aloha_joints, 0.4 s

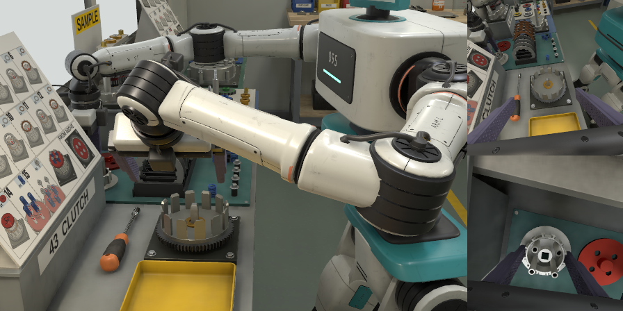R joints 87 23 -92 43 -89 86 -153, 630 -259 27, 0 1 -100, -13 -99 -1, 84. L joints 85 57 -73 93 -51 83 -64, 450 157 195, -14 -70 -70, -98 20 0, 128. Torso joints 356. Base. Camera 484 970 549, -14 -92 -37, -99 15 0
[1.487, 0.991, -1.280, 1.622, -0.895, 1.442, -1.115, 1.00, 1.520, 0.404, -1.606, 0.757, -1.557, 1.499, -2.662, 0.66, 0.356, 0.000, 0.000, 0.000]

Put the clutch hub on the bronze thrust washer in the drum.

[1.487, 0.992, -1.280, 1.623, -0.894, 1.442, -1.115, 1.00, 1.636, 0.404, -1.582, 0.757, -1.535, 1.624, -2.661, 0.58, 0.356, 0.000, 0.000, 0.000]
